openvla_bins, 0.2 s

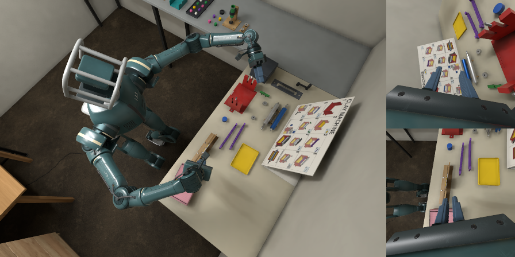R 40 154 914, 22 -16 96, 95 26 -18, 10. L 329 -238 997, 26 96 14, 6 -16 99, 42. Base. Camera 1949, -6 -33 -94

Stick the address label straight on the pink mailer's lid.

128 128 128 128 128 128 23 128 128 128 128 128 128 97 132 154 139
